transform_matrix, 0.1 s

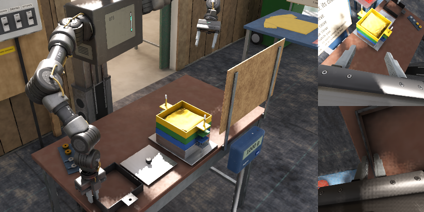R 455 -591 31, 1 0 -100, 19 98 0, 15. L 487 209 399, 20 -67 -71, -96 -28 0, 71. Base. Camera 1163 -1184 1049, -47 69 -55, 82 57 1
right matrix: -0.983 0.185 0.005 0.455 0.185 0.983 -0.001 -0.591 -0.005 0.000 -1.000 0.031; gripper: 0.015
left matrix: 0.200 -0.960 0.198 0.487 -0.683 -0.281 -0.674 0.209 0.702 -0.001 -0.712 0.399; gripper: 0.071
base: 0.000 0.000 0.000

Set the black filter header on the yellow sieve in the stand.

right matrix: -0.984 0.180 0.002 0.455 0.180 0.984 0.000 -0.591 -0.002 0.000 -1.000 0.030
left matrix: 0.200 -0.960 0.198 0.487 -0.683 -0.281 -0.674 0.209 0.703 -0.001 -0.712 0.399
